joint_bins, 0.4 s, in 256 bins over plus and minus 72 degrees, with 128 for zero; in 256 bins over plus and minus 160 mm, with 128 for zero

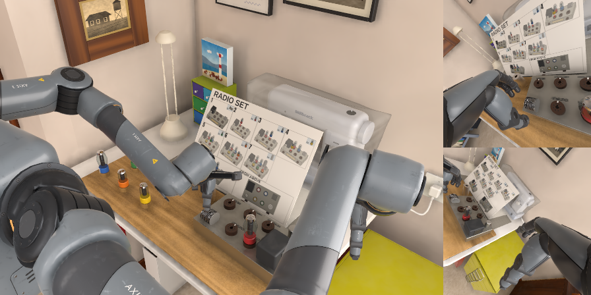R joints -46 81 50 117 98 -60 -10, 437 -499 331, 0 0 -100, 96 29 0, 96, tips 17 -13 122, 29 106 123, 6 107 125, -18 107 121. L joints 82 13 -93 94 53 -99 136, 501 -111 171, 2 2 -100, -82 -57 -2, 54, tips 17 -11 123, 27 -82 125, 6 -82 125, -13 -40 67. Torso joints 720. Camera -138 -598 874, 68 47 -56, 56 -83 -1

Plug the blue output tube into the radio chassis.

128 128 128 128 128 128 128 255 128 128 128 128 128 128 128 128 128 128 128 128 120 153 132 148 137 115 152 144 128 128 128 128 128 128 128 128 128 128 128 128 128
